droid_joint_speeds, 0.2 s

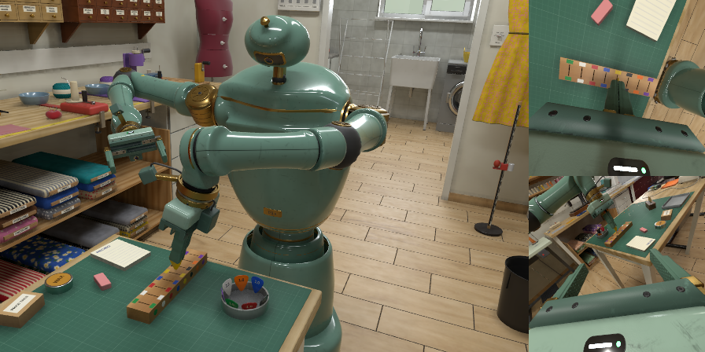R joints 71 103 -64 144 -11 3 -77, 477 -232 126, 66 71 -24, 70 -70 -15, 110. L joints 114 4 -86 41 -109 102 -82, 704 27 64, 2 -29 -96, -100 -5 0, 0. Torso joints 134. Camera 1261 411 464, -87 -35 -35, -39 92 4

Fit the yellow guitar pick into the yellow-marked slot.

[0.00, 0.00, 0.00, 0.00, 0.00, 0.00, 0.00, 0.00, -0.04, 0.00, 0.00, 0.02, -0.01, -0.04, 0.04, 1.00, 0.000]
